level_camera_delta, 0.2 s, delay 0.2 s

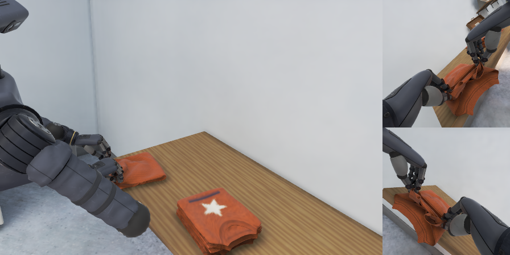R -242 722 1054, 36 84 40, 56 -54 63, 0, tips 13 41 124, 22 51 126, 4 53 126, -13 47 121, -27 49 109. L -305 721 1182, 54 84 3, -84 54 -4, 0, tips 15 -43 125, 22 -56 127, 3 -50 125, -13 -47 122, -28 -49 109. Base. Camera 769, 2 43 90, 100 -6 0

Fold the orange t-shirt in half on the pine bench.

R488508493506502494500t506532484i498482491m501490495r500500500l500500500 L488506492501497492500t505465482i497523490m502510495r500500500l500500500 B500500500
